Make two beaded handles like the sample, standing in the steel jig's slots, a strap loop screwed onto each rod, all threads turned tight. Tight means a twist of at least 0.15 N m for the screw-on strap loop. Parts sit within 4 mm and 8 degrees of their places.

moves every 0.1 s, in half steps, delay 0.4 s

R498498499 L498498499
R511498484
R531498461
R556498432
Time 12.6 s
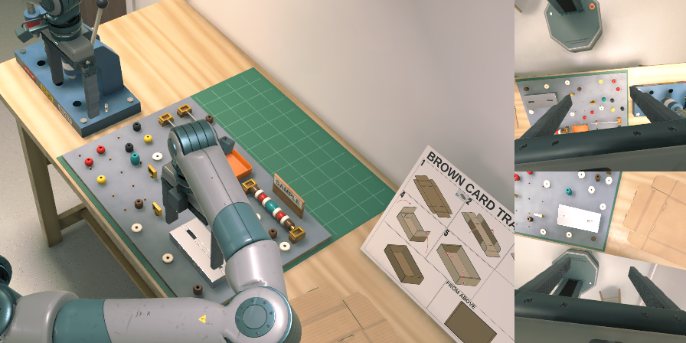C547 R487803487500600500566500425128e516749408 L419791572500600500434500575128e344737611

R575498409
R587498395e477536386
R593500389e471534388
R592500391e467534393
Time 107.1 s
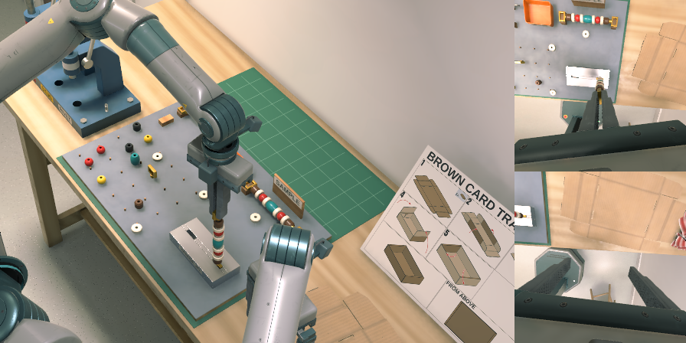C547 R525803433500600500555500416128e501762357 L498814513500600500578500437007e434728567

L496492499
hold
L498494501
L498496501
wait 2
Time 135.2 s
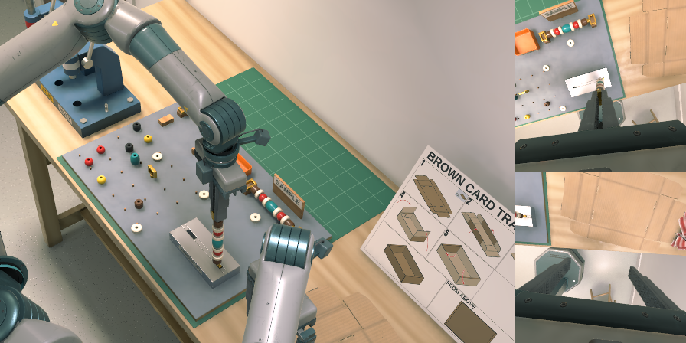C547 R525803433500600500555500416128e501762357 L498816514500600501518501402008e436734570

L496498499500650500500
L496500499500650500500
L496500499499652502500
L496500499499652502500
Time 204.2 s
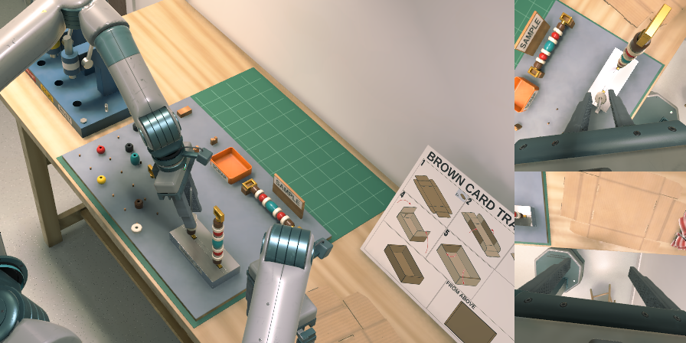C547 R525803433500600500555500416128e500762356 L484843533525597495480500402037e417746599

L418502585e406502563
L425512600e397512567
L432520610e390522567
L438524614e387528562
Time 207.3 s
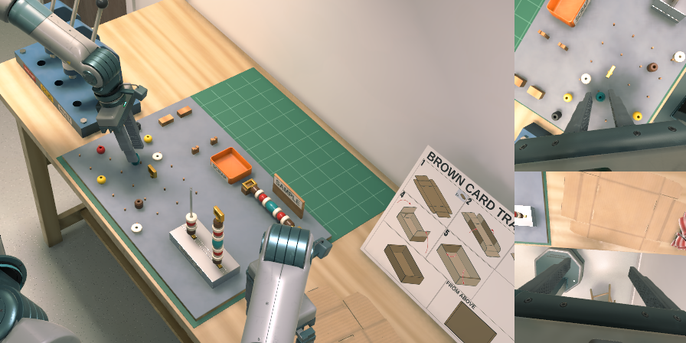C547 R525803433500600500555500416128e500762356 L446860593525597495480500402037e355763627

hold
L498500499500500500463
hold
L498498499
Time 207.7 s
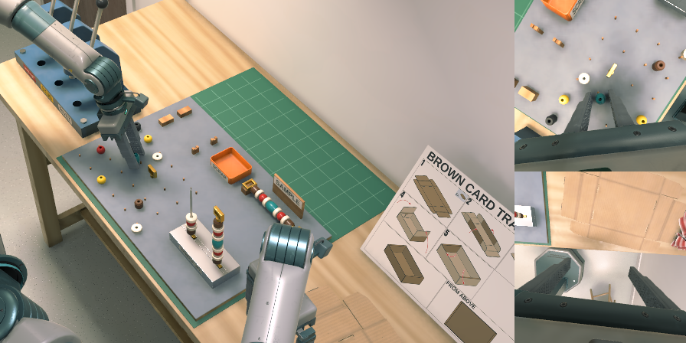C547 R525803433500600500555500416128e500762356 L445862593525597495480500402037e356764628

hold
L498492499
L499466498e499480498
L502436494e497464495
L515406475e510452492
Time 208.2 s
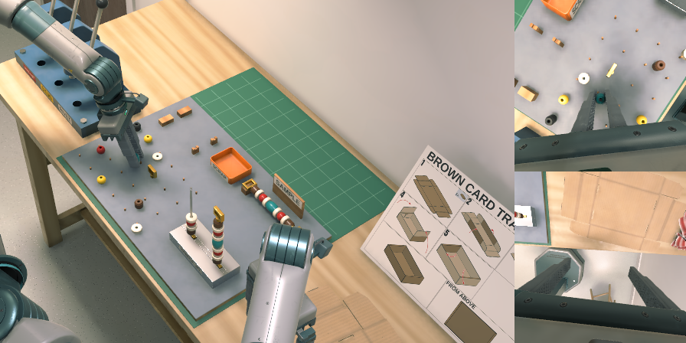C547 R525803433500600500555500416128e500762356 L445863593525597495480500402022e356764628

L527392454e530442488
L544392429e559436483
L553402411e579436478
L561412400e595436470
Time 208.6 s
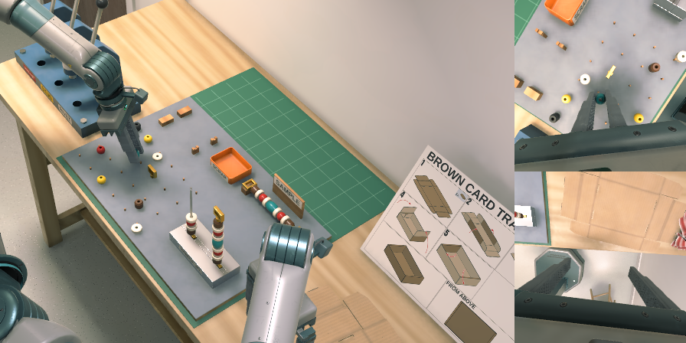C547 R525803433500600500555500416128e500762356 L447852592526597495480500402022e355760627

L564420395e603438464
L565426391e607438457
L568428390e609442449
L566432389e607444442
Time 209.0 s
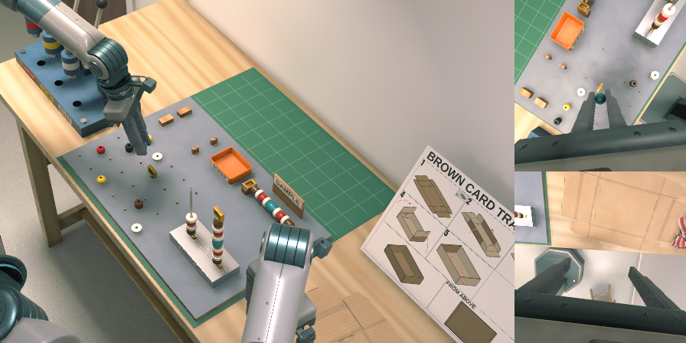C547 R525803433500600500555500416128e500762356 L454838580525597495480500402022e366750624

L568434388e604446437
L568434388e602448431
L568436390e597452427
L564438395
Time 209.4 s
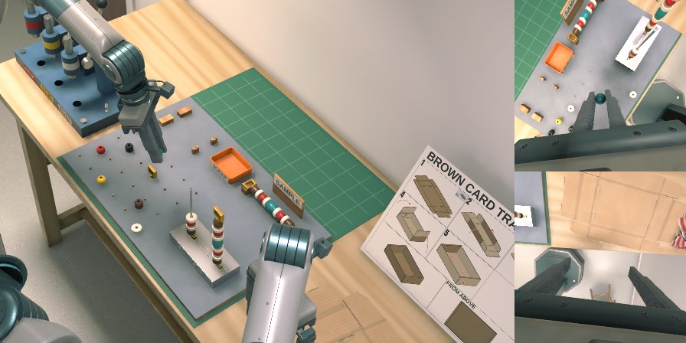C547 R525803433500600500555500416128e500762356 L467825560525597495480500402022e384739616

L558448404
L543470425
L529492448
L514504473
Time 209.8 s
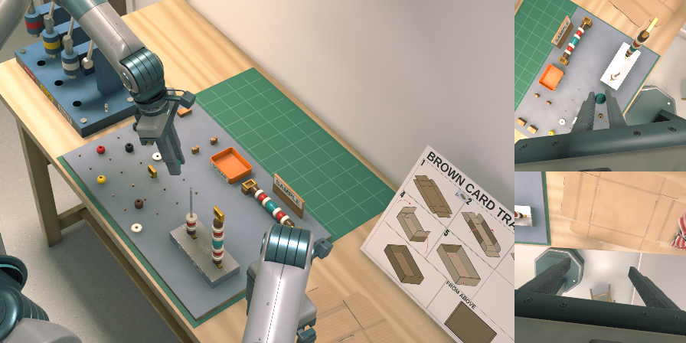C547 R526803433500600500555500416128e500762356 L478816544525597495480500402022e400730604

hold
hold
hold
L498498499501500498500
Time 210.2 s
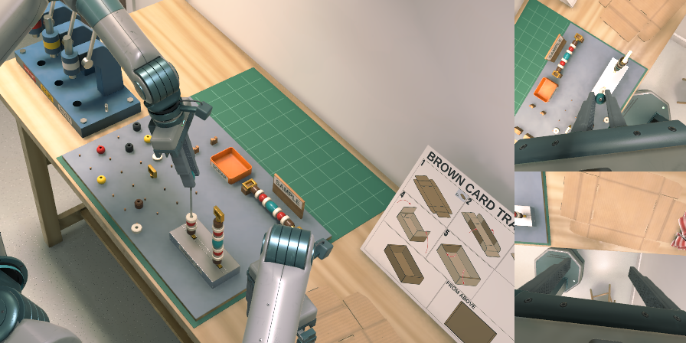C547 R526803433500600500555500416128e501762357 L484813533525597495480500402022e409728597

hold
hold
hold
L495500503
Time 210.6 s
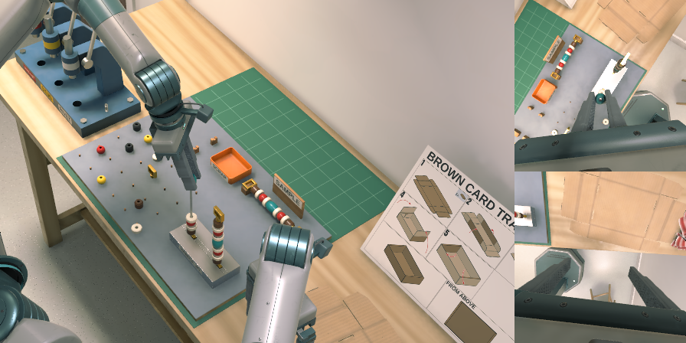C547 R525803433500600500555500416128e501762356 L484813533525597495480500402022e409728596

L495504503
L495510505
L495512503
L497514503
L498512501
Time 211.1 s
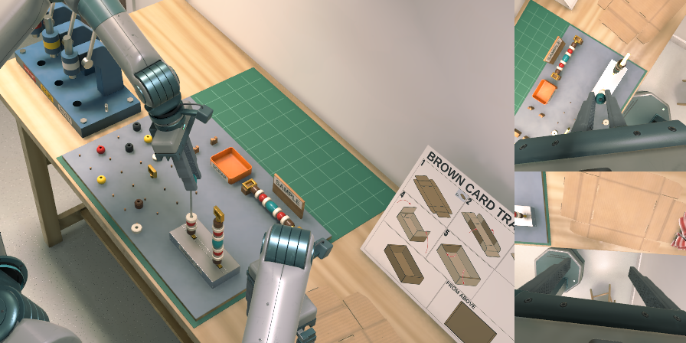C547 R525803433500600500555500416128e500762356 L484813533526596495480500402022e409728597

hold
L496502499
hold
hold
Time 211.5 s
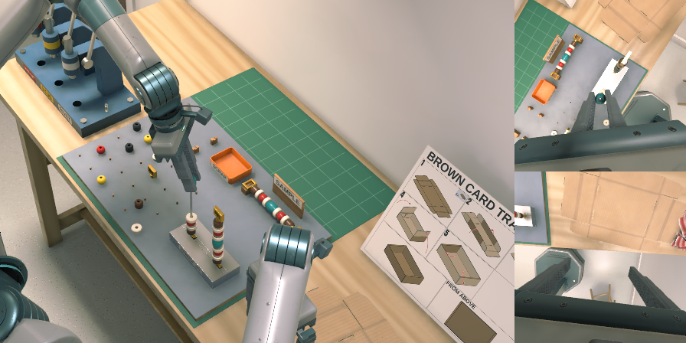C547 R525803433500600500555500416128e501762356 L484816534526596495480500402022e410730597

hold
hold
hold
L498498501
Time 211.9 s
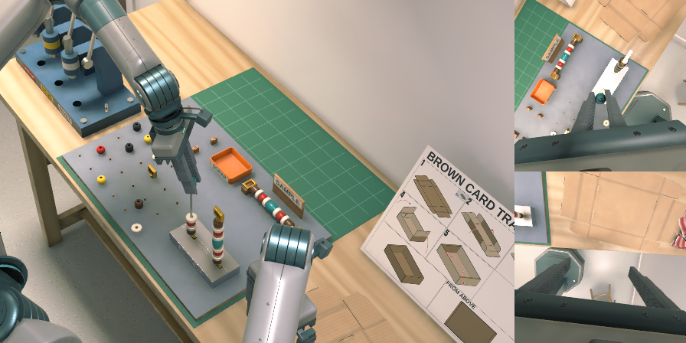C547 R525803433500600500555500416128e501762356 L484816534526597495480500402022e410730597

L497498503
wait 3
L496528499
L496560499e521528500
L496592499e528544504
L498604499e535556501
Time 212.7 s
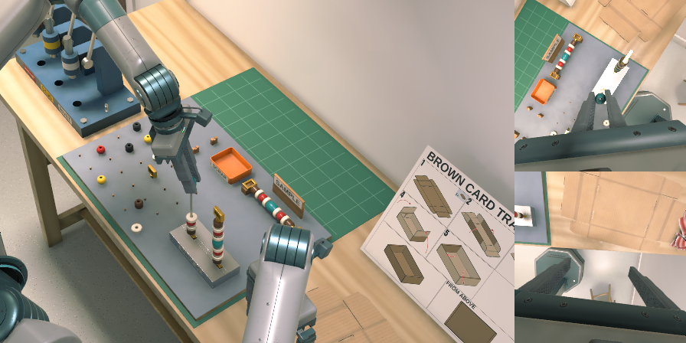C547 R525803433500600500555500416128e501762356 L484816534526596495480500402022e410730597

L496596499e533556501
L497578497e527546501
L496548499
hold
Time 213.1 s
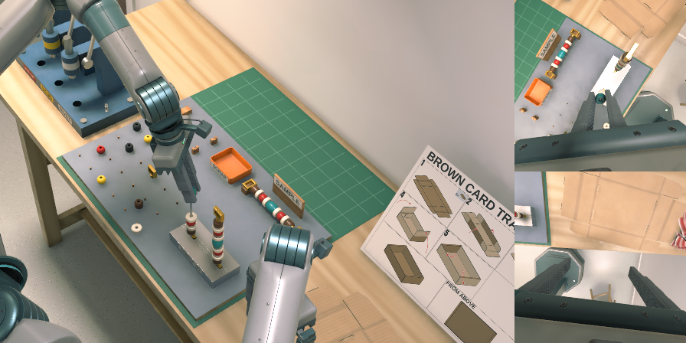C547 R525803433500600500555500416128e501762356 L484828534526597495480500402022e413735598

hold
hold
hold
L498498499500500500514
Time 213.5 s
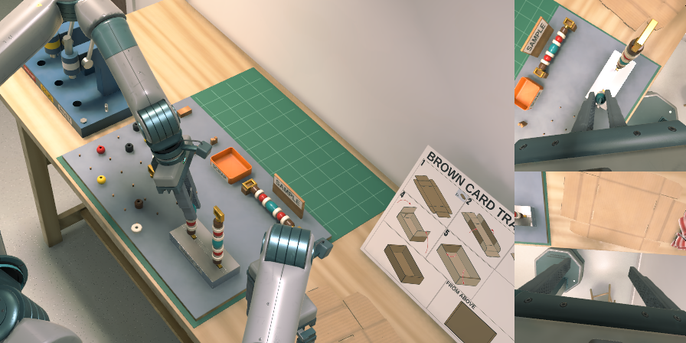C547 R525803433500600500555500416128e500762356 L484839534526597495480500402022e416741598

hold
hold
hold
L484494504
L460486510500502500500
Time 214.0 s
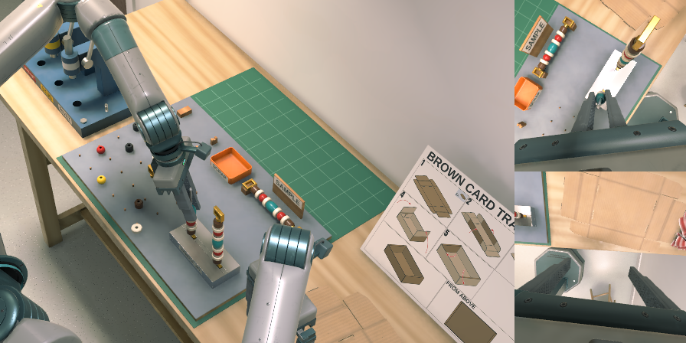C547 R525803433500600500555500416128e500762356 L484839534526597495480500402036e416741598

L434482515500508500500
L417486517500520500500
L412500517500530500503
L415514516500538500500e442514546
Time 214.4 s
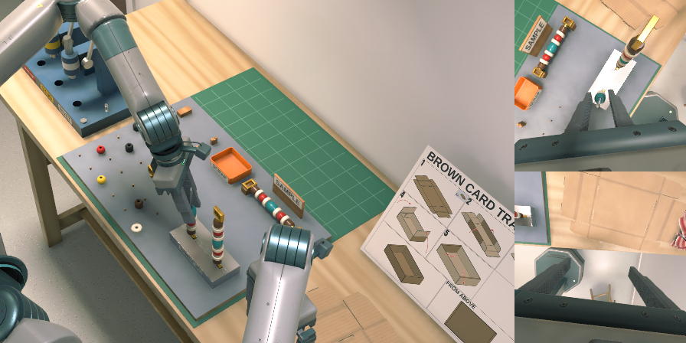C547 R526803433500600500555500416128e500762356 L481838534526597495479500402036e415741599

L423530516499542502500e449524542
L428540513499544502500e456530540
L434550513499544502500e463542537
L437556512500544500500e465544536
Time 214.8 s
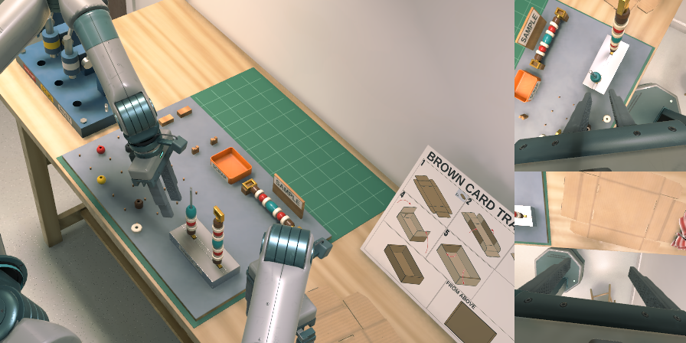C547 R525803433500600500555500416128e500762356 L469838537525596491466501406039e405741606

L442560513500538500500e471546529
L451556511500530500500
L462544508499518502500
L478524504
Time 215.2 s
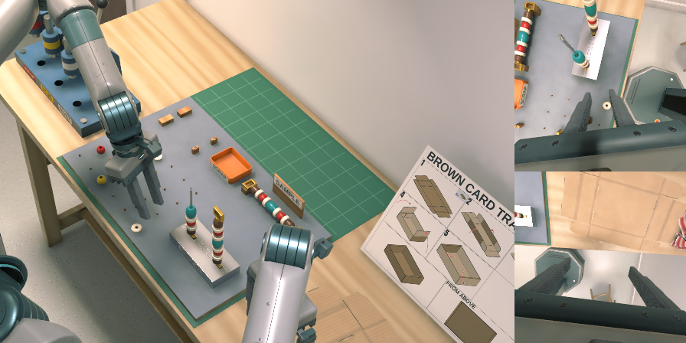C547 R525803433500600500555500416128e500762356 L458845539522597486444500417039e398746612

L489510503
hold
hold
hold
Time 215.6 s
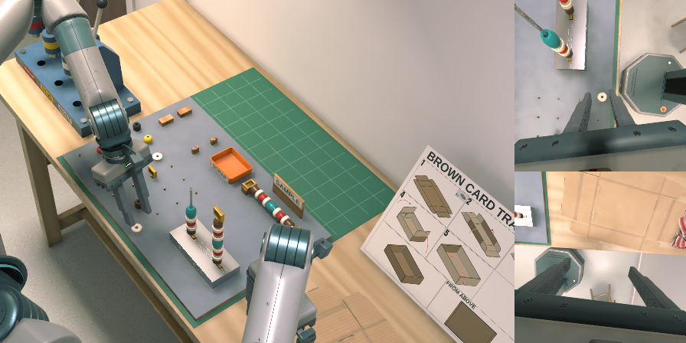C547 R525803433500600500555500416128e500762356 L452853540519597483433500426039e395752615

L498530499
L496558499
L496564499e520550501
L498548499e514532502
L498524499501500498500e508516500
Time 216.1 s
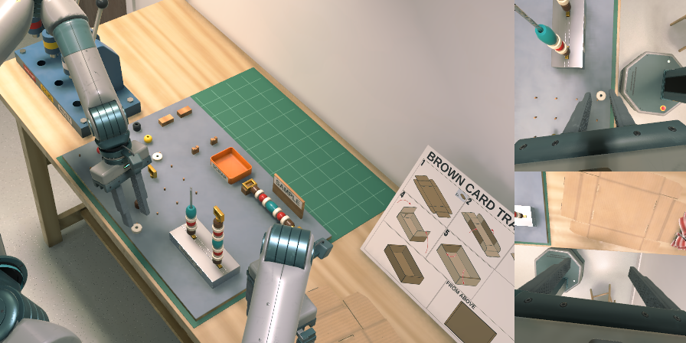C547 R525803433500600500555500416128e500762356 L451856540519597483433500426039e395753615

hold
hold
hold
hold
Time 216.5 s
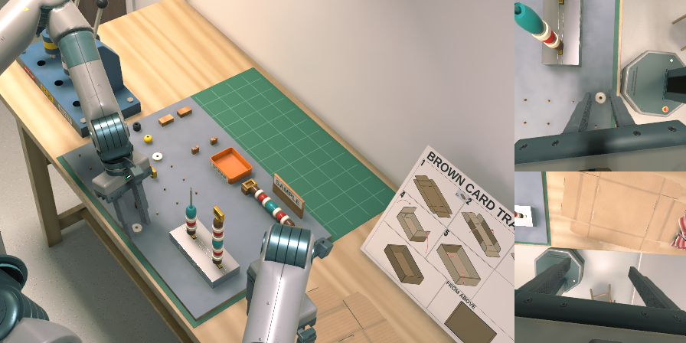C547 R525803433500600500555500416128e500762356 L451864540519597483433500426039e398759616

L498498501500500500461
hold
hold
hold
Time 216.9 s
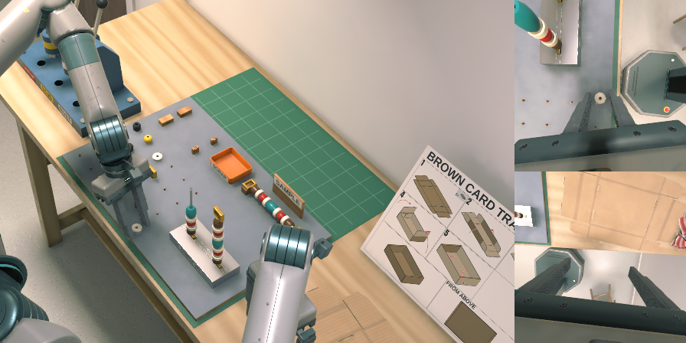C547 R525803433500600500555500416128e500762356 L451864540519597483433500426038e398760616

L498482501
L498454499
L502418499
L507388498e478418490
L520372495e482408483
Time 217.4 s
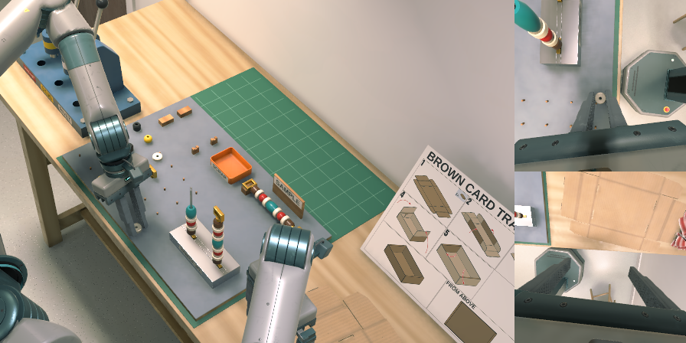C547 R525803433500600500555500416128e500762356 L451864540519597483433500426023e398759616

L534368491e490408475
L552374485e504422470
L569382484e518436464
L582392479e534448460
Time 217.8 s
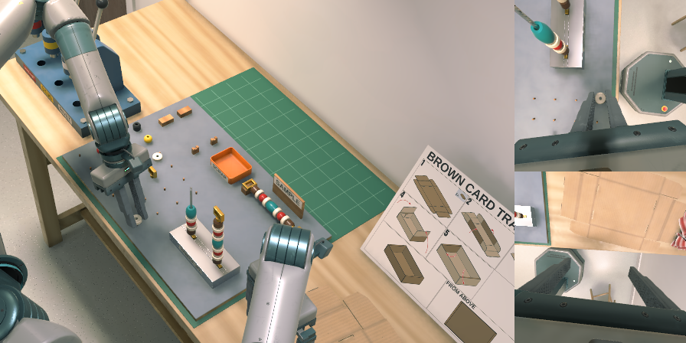C547 R525803433500600500555500416128e500762356 L453848540520597483433500426023e394748615

L593400478e546458454
L598410477e552468454
L594422476e554476455
L578444480
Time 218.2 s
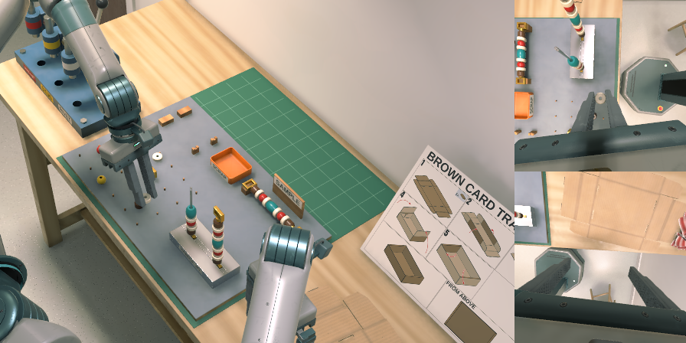C547 R525803433500600500555500416128e500762356 L463828538519597483433500426023e396736609

L556474486
L533494493
L515502498
hold
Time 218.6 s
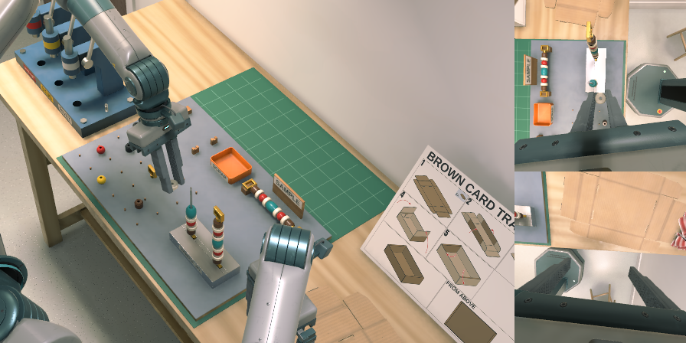C547 R526803433500600500555500416128e500762356 L477816534518597483433500426023e405731602

hold
hold
L498500499
L498504499
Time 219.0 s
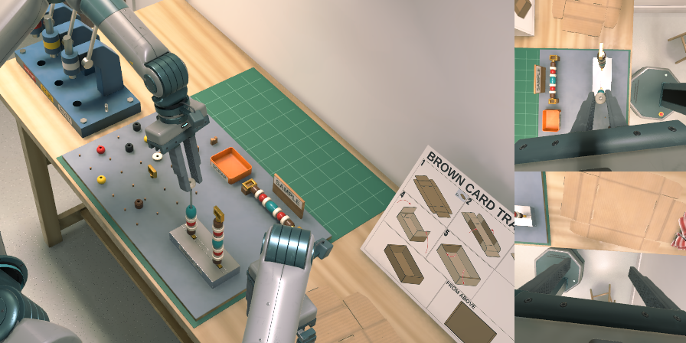C547 R525803433500600500555500416128e500762356 L484814533519597483433500426023e408731600

L499508502
L498512501
L498512501
L496512501
L498508499
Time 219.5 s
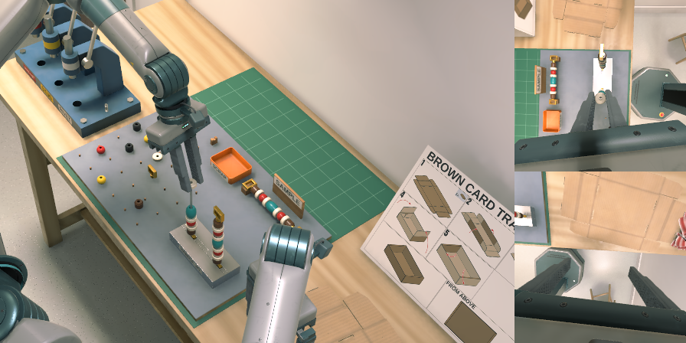C547 R525803433500600500555500416128e500762356 L484815533519597483433500426023e408732600

hold
L498500499
hold
hold
